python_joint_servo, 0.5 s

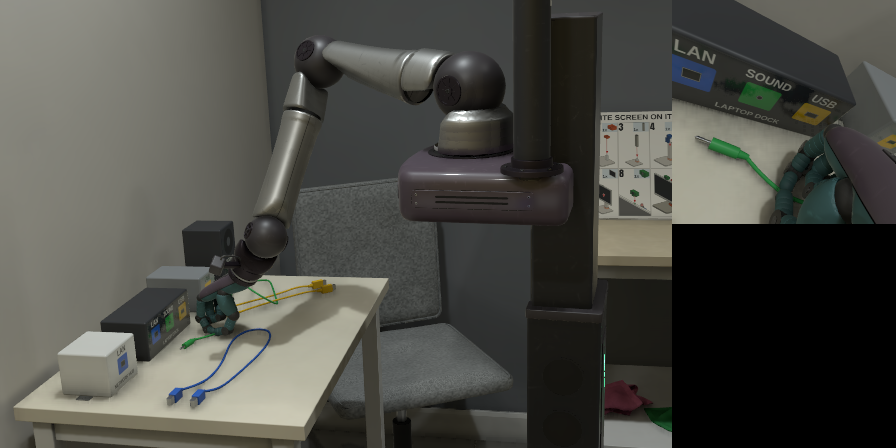R joints 26 84 32 99 26 -44 -41, 551 28 -6, 3 9 -100, 96 -27 0, 0, tips 18 40 105, 19 52 107, 7 45 63, -10 43 56, -22 42 51. Torso joints 844. Base. Camera -227 1430 615, 34 -91 -25, -94 -33 -5
arm.servo_j([0.451, 1.467, 0.564, 1.733, 0.452, -0.766, -0.707])
arm.gripper.move(0.000)
arm.move_thumb(0.018, 0.040, 0.105)
arm.move_index(0.019, 0.052, 0.107)
arm.move_middle(0.007, 0.045, 0.063)
arm.move_ring(-0.010, 0.043, 0.056)
arm.move_little(-0.022, 0.042, 0.051)
torso.move(0.844)
base.move(0.000, 0.000, 0.000)

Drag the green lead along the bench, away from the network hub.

arm.servo_j([0.511, 1.463, 0.531, 1.752, 0.421, -0.761, -0.678])
arm.move_thumb(0.022, 0.065, 0.086)
arm.move_index(0.025, 0.029, 0.087)
arm.move_middle(0.007, 0.044, 0.063)
arm.move_little(-0.021, 0.041, 0.051)
